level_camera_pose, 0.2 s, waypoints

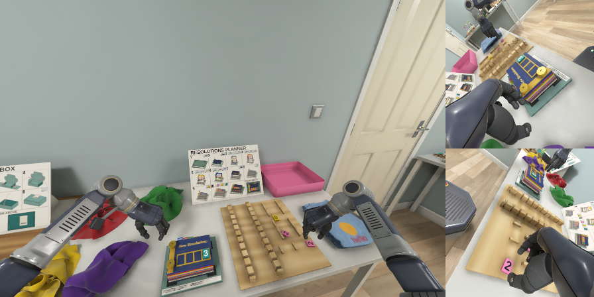R 359 560 395, 0 100 0, -100 0 1, 24, tips 15 20 125, 15 74 126, 6 43 74, -10 40 66, -21 39 59. L -251 511 365, 0 100 0, -100 0 -3, 34, tips 15 -22 124, 23 -71 126, 6 -71 125, -10 -40 66, -22 -39 59. Base. Head -12 24. Camera 618, 0 41 91, 100 0 0
R590640349500600500400500501024t500500500i500500500m500500500r500500500l500500500 L437628341500600500400500497034t500500500i500500500m500500500r500500500l500500500 B500500500 E500500

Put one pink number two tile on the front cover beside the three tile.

R589648348500600500400500501025t500500499i500500499m500500499r499500500 L437628341500600500400500496034
